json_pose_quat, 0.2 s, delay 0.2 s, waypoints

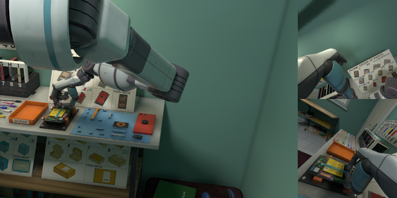R 657 -11 35, -5 10 -99, 21 97 9, 0, tips 24 45 132, 27 72 137, 9 55 81. L 726 -4 509, 0 0 -100, -100 0 0, 119, tips 22 14 152, 30 -130 154, 6 -130 154. Camera -634 -375 707, 91 -1 -42, 2 -100 7
{"right": {"position": [0.657, -0.011, 0.035], "rotation": [0.032, -0.104, -0.993, -0.047], "gripper": 0.000, "thumb": [0.024, 0.045, 0.132], "index": [0.027, 0.072, 0.137], "middle": [0.009, 0.055, 0.081]}, "left": {"position": [0.726, -0.004, 0.509], "rotation": [0.003, 0.706, -0.708, 0.000], "gripper": 0.119, "thumb": [0.022, 0.014, 0.152], "index": [0.030, -0.130, 0.154], "middle": [0.006, -0.130, 0.154]}}

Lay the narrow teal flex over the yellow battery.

{"right": {"position": [0.657, -0.012, 0.035], "rotation": [0.033, -0.100, -0.993, -0.044], "gripper": 0.005, "thumb": [0.025, 0.039, 0.134], "index": [0.027, 0.073, 0.137]}, "left": {"rotation": [0.000, 0.707, -0.707, 0.000]}}
